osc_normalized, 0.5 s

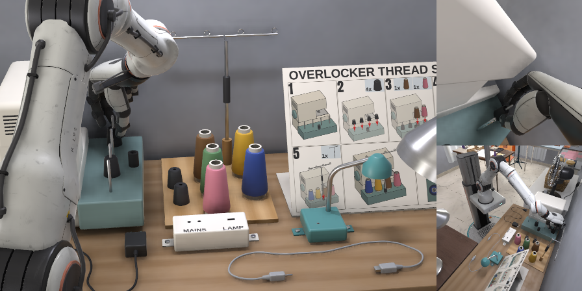R 796 172 111, 24 10 -97, 60 77 23, 33, tips 21 39 177, 34 93 178, 9 93 178, -14 58 89, -31 56 80. Base. Camera -580 -394 746, 88 21 -43, 23 -97 -1

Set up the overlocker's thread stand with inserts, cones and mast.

[-0.128, -0.412, 0.177, -0.103, 0.302, 0.291, 0.50, 0.000, 0.000, 0.000, -0.006, 0.000, 0.000, 0.000, 0.000, 0.000, 0.001, -0.005, 0.020, -0.002, 0.002, 0.024, 0.000, 0.000, 0.000]
